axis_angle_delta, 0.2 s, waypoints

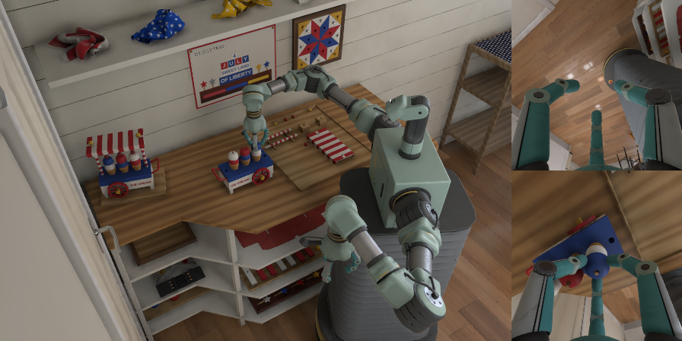R 518 -360 171, 0 1 -100, -84 54 1, 34, tips 0 -25 146, 22 13 145, -22 13 146. L 304 336 278, 0 0 -100, 42 -91 0, 60, tips 0 38 147, 33 -18 146, -33 -19 147. Base. Camera 496 1109 1395, 1 -73 -68, -100 2 -4

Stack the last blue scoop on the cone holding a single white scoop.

right position: 0.0 0.0 -0.5; gripper: 2.7; thumb: 0.0 0.1 0.0; index: -0.1 -0.1 0.0; middle: 0.1 -0.1 0.0
left position: 0.0 0.0 0.0; rotation: -0.95 -0.32 0.06 0.1; gripper: 6.0; thumb: 0.0 0.0 -0.1; index: 0.0 0.0 0.0; middle: 0.0 0.1 0.0
base: 0.0 0.0 0.0
